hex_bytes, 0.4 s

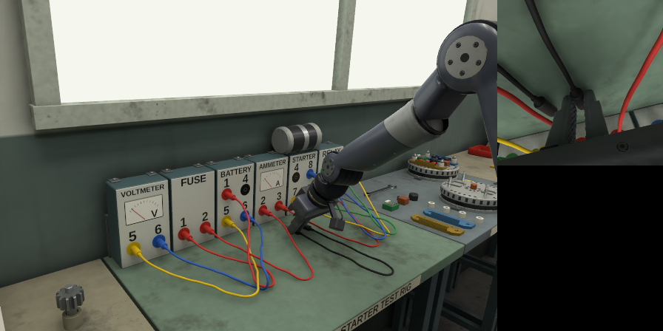R 128 408 855, -34 83 43, -78 1 -63, 12. Base. Camera 423, 1 28 96, 100 -3 0

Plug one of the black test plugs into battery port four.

6B28A062580780480CFFF800800800
